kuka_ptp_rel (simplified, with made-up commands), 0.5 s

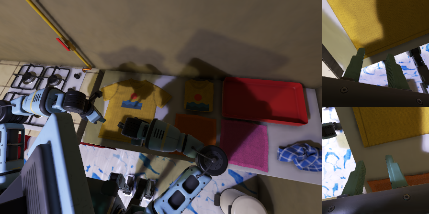R joints 121 44 -89 127 92 -91 -7, 399 -160 135, 0 0 -100, 100 0 0, 36. L joints 129 25 -87 106 101 -94 44, 453 67 202, 0 0 -100, -61 -79 0, 36. Torso joints 376. Base. Camera 302 -351 898, 33 16 -93, 17 -98 -11

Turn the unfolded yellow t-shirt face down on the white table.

R: PTP_REL {A1 -1.37, A2 -0.66, A3 -2.46, A4 -0.22, A5 -2.73, A6 2.14, A7 0.42}
L: PTP_REL {A1 -3.59, A2 6.49, A3 -0.65, A4 8.47, A5 -3.25, A6 1.08, A7 -16.29}
SET_torso({t1 1.3})
